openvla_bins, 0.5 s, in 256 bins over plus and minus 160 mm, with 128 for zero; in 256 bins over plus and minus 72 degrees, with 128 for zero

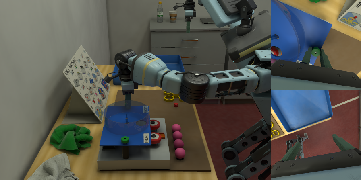R 336 -391 1840, 3 91 42, 16 -42 89, 110. L -32 62 1262, 3 90 43, -11 -42 90, 28. Base. Camera 728, -3 -90 -42

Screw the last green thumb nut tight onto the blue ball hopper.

128 128 128 128 128 128 255 128 128 128 128 132 130 99 128 128 128
